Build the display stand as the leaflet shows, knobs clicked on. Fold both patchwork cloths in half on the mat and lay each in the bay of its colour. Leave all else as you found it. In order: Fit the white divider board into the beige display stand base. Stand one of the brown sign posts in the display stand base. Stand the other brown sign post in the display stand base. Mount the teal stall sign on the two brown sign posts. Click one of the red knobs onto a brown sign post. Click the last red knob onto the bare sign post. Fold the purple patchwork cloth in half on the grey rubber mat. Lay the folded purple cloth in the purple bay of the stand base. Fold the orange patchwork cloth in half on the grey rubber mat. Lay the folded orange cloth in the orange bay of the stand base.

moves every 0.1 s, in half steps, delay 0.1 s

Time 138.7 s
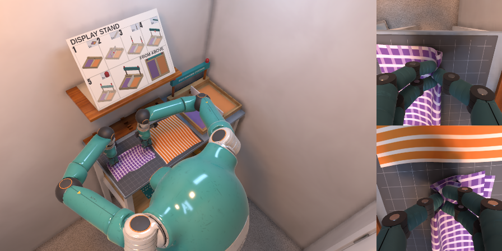C551 R462804465494600507564509424000t500496645i512511645m488509647e535746490 L425803437494600507436491577000t500501644i512488644m488491646e410737361

R508456471513508513500 L506458475515508516500e477468465
R498450453502510509500 L496452465508510517500e478458466
R490446432486510501500 L483448452496514514500
R484444418472512497500 L474444444484516512500
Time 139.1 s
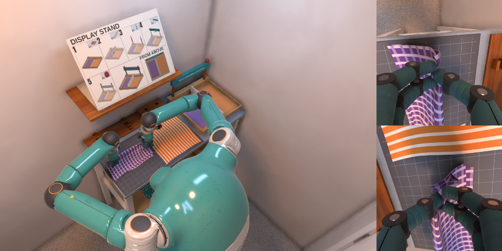C551 R464792457485598515557521420000t500496645i512511645m488509647e532742491 L425792430481597518445474580000t500501644i512488644m488491646e404727352

R482444412468512495500 L470442442481518512500
R480446414468512495500 L470444442481518512500
R480446414468512495500 L470444442481516512500
R484450421471510495500m500483492 L474450447483514511500
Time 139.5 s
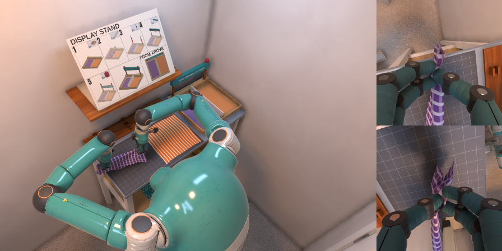C551 R460781439488599495550502414000t500496645i512511645m488509647e523742488 L419781418475596510457480588000t500501644i512488644m488491646e402719346

R486460437475508497500 L479462458486512508500
R491476459483506498500 L487476474489508506500
R496490485 L494490492
R499498498 L499498498
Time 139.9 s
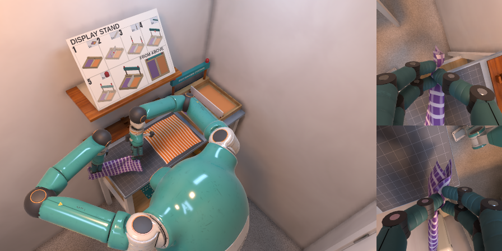C551 R457772425490597478544485412000t500496645i512511645m488509647e516742484 L415772409469595503466486593000t500501644i512488644m488491646e401712340

hold
hold
hold
hold
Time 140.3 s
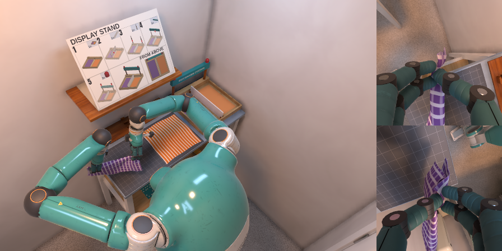C551 R457772425490597478544484412000t500496645i512511645m488509647e515742484 L415772409469595502467487593000t500501644i512488644m488491646e401712340

L498500501
hold
hold
hold
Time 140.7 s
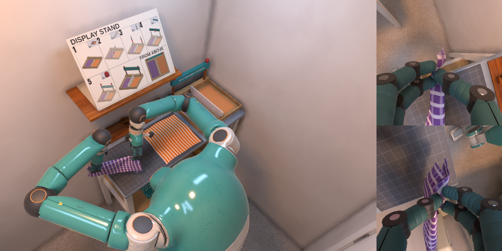C551 R457772425490597478544484412000t500496645i512511645m488509647e515742484 L414772409469595502466487593000t500501644i512488644m488491646e401712341

hold
hold
R500498500
hold
